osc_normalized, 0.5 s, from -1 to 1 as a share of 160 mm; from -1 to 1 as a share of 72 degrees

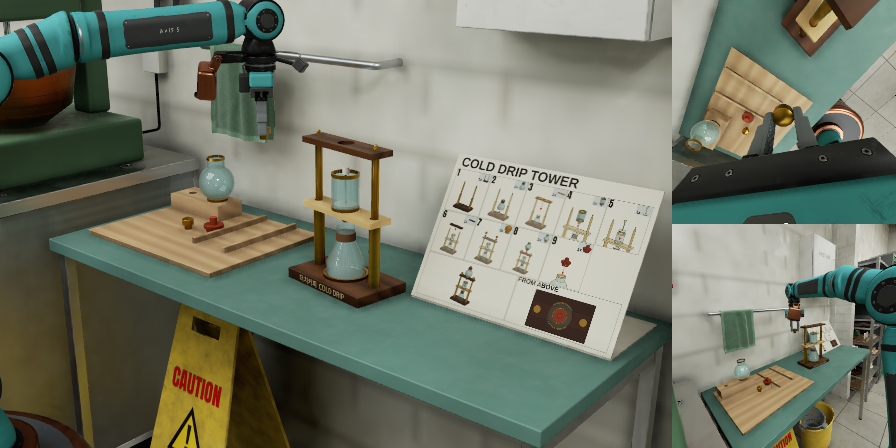R 693 -111 1078, 0 1 -100, -50 -86 -1, 26. Camera -262 -1679 1466, 56 77 -31, 81 -59 0

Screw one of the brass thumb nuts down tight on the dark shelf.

[0.269, -0.571, 0.178, -0.004, -0.002, -0.059, 1.00]
